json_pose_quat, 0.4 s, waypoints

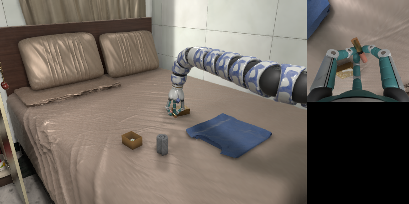R 891 -405 79, 11 2 -99, 99 9 12, 11, tips 0 -12 144, 17 11 147, -9 1 142. Camera 241 713 668, 53 -76 -38, -82 -57 -2
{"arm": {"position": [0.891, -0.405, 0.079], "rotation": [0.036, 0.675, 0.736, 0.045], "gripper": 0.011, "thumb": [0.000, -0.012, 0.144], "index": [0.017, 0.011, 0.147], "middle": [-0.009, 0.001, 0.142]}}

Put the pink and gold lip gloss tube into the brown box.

{"arm": {"position": [0.906, -0.337, 0.102], "rotation": [0.069, 0.650, 0.751, 0.093], "gripper": 0.000, "thumb": [0.000, -0.009, 0.142], "index": [0.002, 0.000, 0.139], "middle": [-0.003, 0.005, 0.140]}}
